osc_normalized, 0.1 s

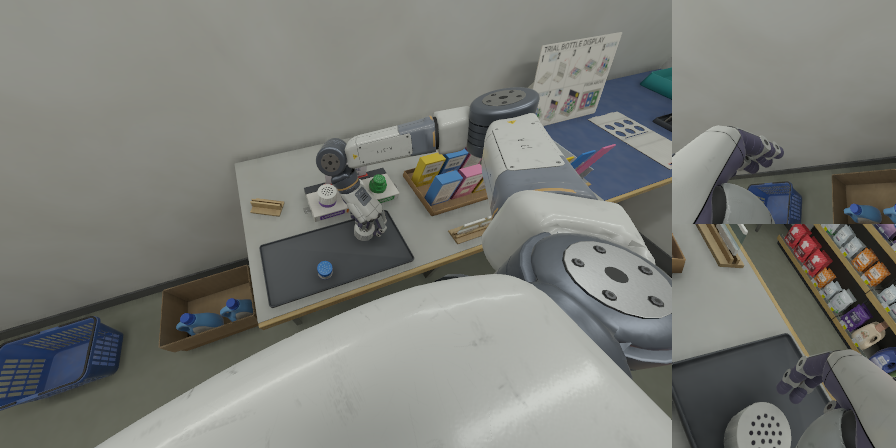R 397 -265 61, 0 0 -100, -90 -43 0, 69, tips 15 5 124, 24 88 125, 6 89 125, -10 40 66, -21 39 59. L 420 306 451, 0 0 -100, -93 -36 0, 96, tips 15 12 123, 21 -106 124, 4 -106 125, -13 -107 122, -28 -104 102. Base. Head -26 57. Camera 113 -31 605, 49 -24 -84, -44 -90 0

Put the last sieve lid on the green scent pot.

[0.000, 0.000, -0.026, 0.000, 0.000, 0.000, -0.44, 0.000, 0.000, 0.000, 0.000, 0.000, 0.000, 0.000, 0.000, 0.000, 0.000, 0.000, 0.000, 0.000, 0.000, 0.000, 0.000, 0.000, 0.000, 0.000, 0.000, 0.000, -1.00, 0.000, 0.000, 0.000, 0.000, 0.000, 0.000, 0.000, 0.000, 0.000, 0.000, 0.000, 0.000, 0.000, 0.000, 0.000, 0.000, 0.000, 0.000, 0.000, 0.000]
